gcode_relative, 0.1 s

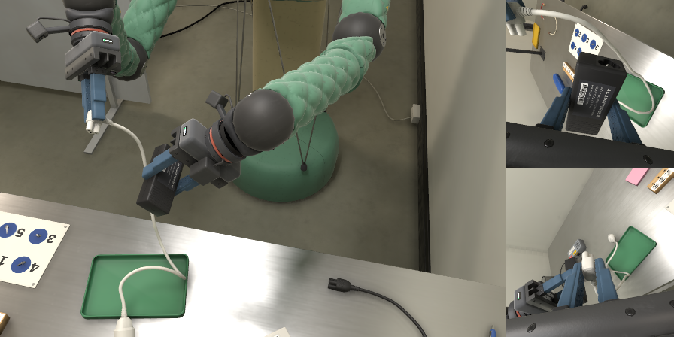R 989 -311 315, 83 16 -54, -29 -70 -65, 17. L 1062 -192 247, 8 -77 -63, -6 63 -77, 48. Camera 1550 -10 855, -65 -5 -76, -8 100 1

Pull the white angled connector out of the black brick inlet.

T1 G91 G1 X6.8 Y-4.9 Z-0.1 A2.8 B1.1 C-2.8 S0.3
T2 G91 G1 X-0.1 Y7.6 Z-7.1 A1.7 B-1.8 C-3.1 S37.8
